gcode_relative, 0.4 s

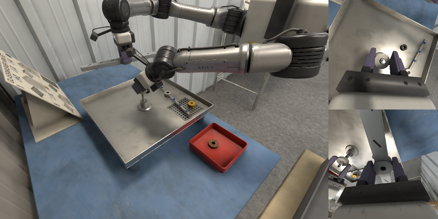R 603 -360 235, 0 0 -100, -25 -97 0, 43. L 633 -211 175, 18 -68 -71, -97 -26 0, 36. Camera 895 267 506, -47 -60 -64, -77 63 -3

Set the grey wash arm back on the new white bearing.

T1 G91 G1 X0.0 Y0.0 Z0.0 A0.0 B0.0 C0.0 S28.7
T2 G91 G1 X-0.1 Y0.2 Z-38.4 A0.0 B0.0 C0.0 S23.3
